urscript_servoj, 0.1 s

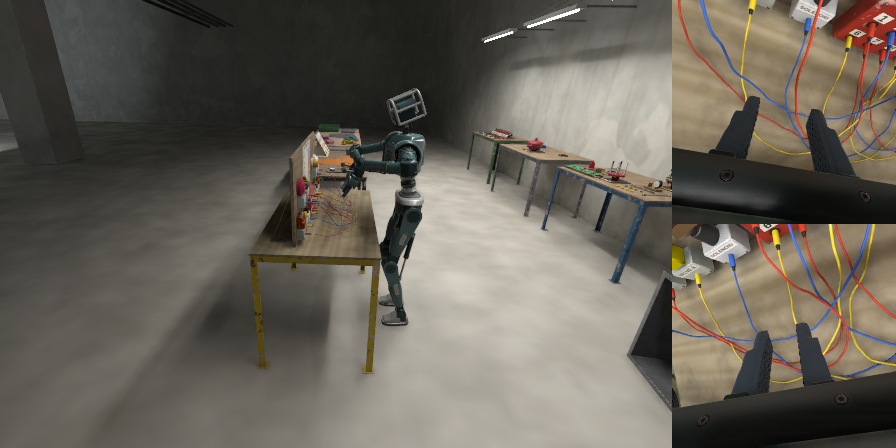R joints 75 22 -92 119 -139 75 -72, 416 42 212, 49 33 -81, 0 -93 -37, 24. L joints 96 87 -103 134 -112 57 -124, 406 295 253, 49 -18 -85, 0 -98 20, 45. Torso joints 487. Base. Camera 392 2216 835, 3 -93 -38, -100 -4 2
servoj([1.3169, 0.3824, -1.6130, 2.0815, -2.4193, 1.3059, -1.2567]) # right
rq_move(199) # right
servoj([1.6706, 1.5172, -1.8028, 2.3387, -1.9514, 0.9927, -2.1648]) # left
rq_move(150) # left
set_torso([0.487])
set_base([0.000, 0.000, 0.0000])

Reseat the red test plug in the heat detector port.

servoj([1.4011, 0.4650, -1.5658, 2.1291, -2.2892, 1.3421, -1.3337]) # right
set_base([0.000, 0.000, -0.0001])
